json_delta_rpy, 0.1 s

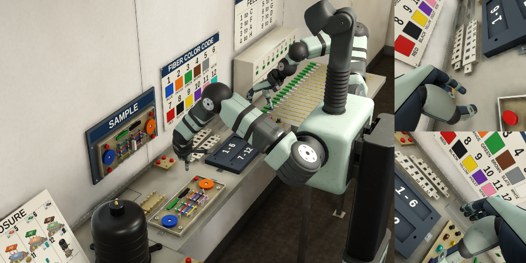R 428 -291 178, 0 1 -100, 100 0 0, 81, tips 13 -10 103, 18 89 104, 3 90 105, -11 90 102. L 556 38 51, 2 -5 -100, -59 80 -6, 13, tips 12 -21 104, 13 -57 106, 5 -36 61, -9 -34 55. Base. Camera -364 1410 1194, 46 -72 -52, -85 -52 -2

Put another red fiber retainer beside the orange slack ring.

{"left": {"position": {"x": 19.8, "y": -8.1, "z": -0.2}, "rotation": {"roll": 0.2, "pitch": 0.1, "yaw": -1.6}}}
